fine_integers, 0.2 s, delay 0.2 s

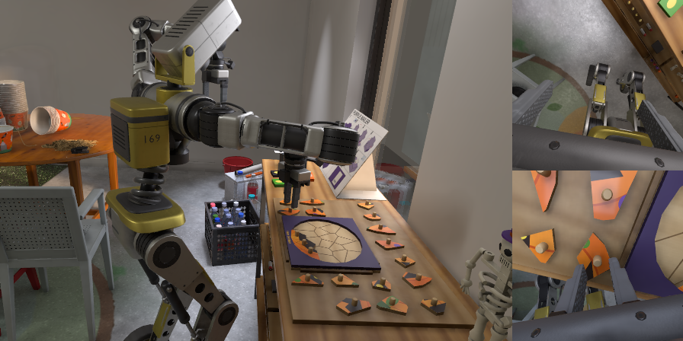R 330 -223 56, 0 0 -100, -12 -99 0, 30. L 287 184 310, 0 0 -100, 0 -100 0, 110. Base. Camera -435 -988 549, 59 73 -34, 79 -61 6
32992,-22287,5650,-31354,1916,-21,2975,28727,18409,31004,31408,-10,-8,11000,0,0,0

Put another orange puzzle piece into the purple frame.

33061,-22309,3704,-31343,1899,-46,2967,28742,18399,31004,31411,-10,-8,11000,1,3,4
